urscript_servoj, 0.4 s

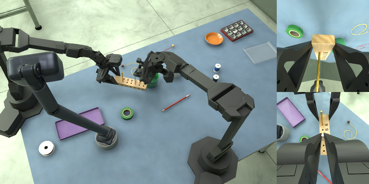R joints 55 1 103 31 48 125, 262 -52 1012, -3 62 -79, 100 7 2, 4. L joints 59 8 110 25 34 -44, 262 43 930, 6 -56 -83, 100 8 2, 39. Camera -369 -300 1921, 51 19 -84, 33 -94 -2
servoj([0.9536, 0.0249, 1.7967, 0.5345, 0.8382, 2.1816]) # right
rq_move(238) # right
servoj([1.0260, 0.1359, 1.9128, 0.4393, 0.5882, -0.7735]) # left
rq_move(103) # left

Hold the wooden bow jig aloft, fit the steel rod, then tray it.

servoj([0.9533, 0.0244, 1.8045, 0.5430, 0.8315, 2.1711]) # right
rq_move(242) # right
rq_move(122) # left
